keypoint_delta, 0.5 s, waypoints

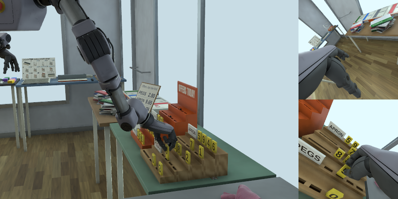R 65 454 1307, 19 98 5, 95 -19 25, 1, tips 15 39 124, 21 56 125, 5 55 125, -11 40 64, -27 37 58. L -837 201 2017, 0 100 0, -24 0 -97, 96, tips 15 12 123, 26 -105 124, 5 -106 125, -16 -106 122, -40 -102 103. Base. Camera 547, 0 19 98, 100 2 0

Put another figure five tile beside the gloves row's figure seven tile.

R488466566525494516516493513t507541475i498477489m500482489r500501494l500500496 L500500500 B500500500
